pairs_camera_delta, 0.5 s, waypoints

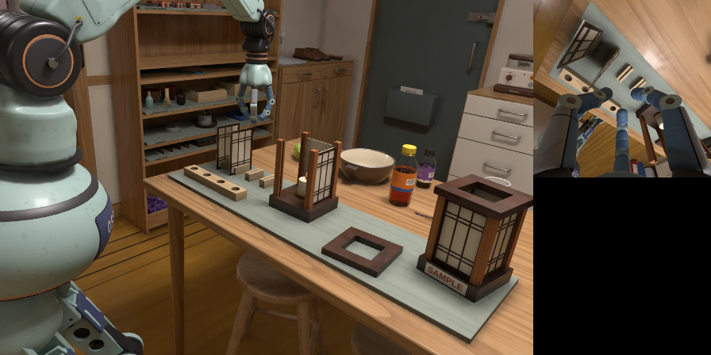R -35 -176 1226, -5 93 37, 85 24 -48, 32, tips 0 -24 147, 20 12 147, -21 12 147. Base. Camera 510, 6 -92 -38

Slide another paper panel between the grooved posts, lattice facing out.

position x=-35 y=+9 z=+34 rotation rx=-0.3 ry=+12.0 rz=+4.7 grip=+1 thumb thumb_x=+0 thumb_y=+0 thumb_z=+0 index index_x=+0 index_y=+0 index_z=+0 middle middle_x=+1 middle_y=+0 middle_z=-1 | base forward=+0 left=+0 turn_left=+0.0
